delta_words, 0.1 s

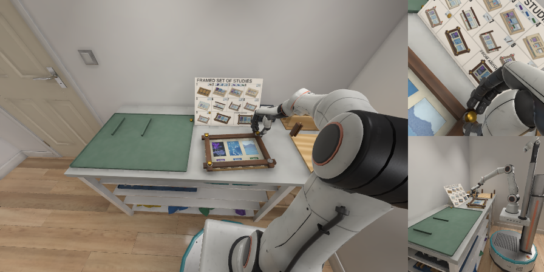R 315 536 576, 1 100 -1, -33 1 95, 26, tips 22 42 177, 34 90 178, 9 90 178, -14 57 94, -30 55 85. Base. Camera 609, 0 71 71, 100 0 0

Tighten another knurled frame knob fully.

R down 1 ccw 17 tipleft 1 open 1t500500500m500500500r500500500l500500500 B500500500
